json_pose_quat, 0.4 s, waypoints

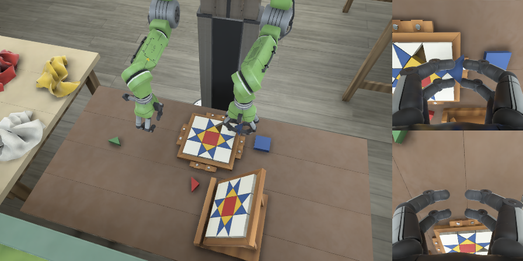R 442 -180 63, 0 0 -100, -100 9 0, 22, tips 19 -19 131, 18 19 130, -18 19 131, -18 -19 131. L 385 150 63, 0 1 -100, 3 100 1, 11, tips 19 15 131, 18 -12 131, -18 -11 130, -18 13 131. Base. Camera 950 181 914, -51 -18 -84, -27 96 -4
{"right": {"position": [0.442, -0.180, 0.063], "rotation": [0.002, 0.676, -0.737, 0.000], "gripper": 0.022, "thumb": [0.019, -0.019, 0.131], "index": [0.018, 0.019, 0.130], "middle": [-0.018, 0.019, 0.131], "ring": [-0.018, -0.019, 0.131]}, "left": {"position": [0.385, 0.150, 0.063], "rotation": [0.002, 0.016, 1.000, 0.006], "gripper": 0.011, "thumb": [0.019, 0.015, 0.131], "index": [0.018, -0.012, 0.131], "middle": [-0.018, -0.011, 0.130], "ring": [-0.018, 0.013, 0.131]}, "base": [0.000, 0.000, 0.000]}

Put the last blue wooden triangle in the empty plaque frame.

{"right": {"position": [0.442, -0.179, 0.063], "rotation": [0.002, 0.673, -0.740, 0.000], "gripper": 0.024, "thumb": [0.019, -0.020, 0.131], "middle": [-0.018, 0.020, 0.130], "ring": [-0.018, -0.020, 0.131]}, "left": {"position": [0.374, 0.078, 0.050], "rotation": [0.002, -0.033, 0.999, -0.002], "gripper": 0.000, "thumb": [0.019, 0.010, 0.128], "index": [0.018, -0.002, 0.125], "middle": [-0.018, -0.002, 0.125], "ring": [-0.018, 0.002, 0.125]}}
